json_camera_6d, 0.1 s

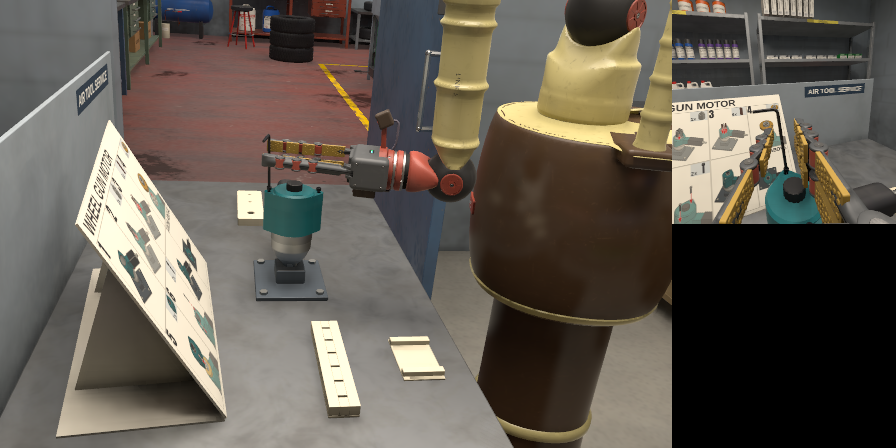R -95 -107 1017, -99 -11 5, 9 -37 92, 29. Base. Camera 527, 8 -92 -39
{"arm": {"position": [-0.095, -0.107, 1.017], "rotation": [0.086, -0.922, -0.377, 0.092, -0.369, 0.925], "gripper": 0.029}, "base": [0.000, 0.000, 0.000]}

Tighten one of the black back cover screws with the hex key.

{"arm": {"position": [-0.092, -0.107, 1.017], "rotation": [0.086, -0.922, -0.377, 0.092, -0.369, 0.925], "gripper": 0.032}, "base": [0.000, 0.000, 0.000]}
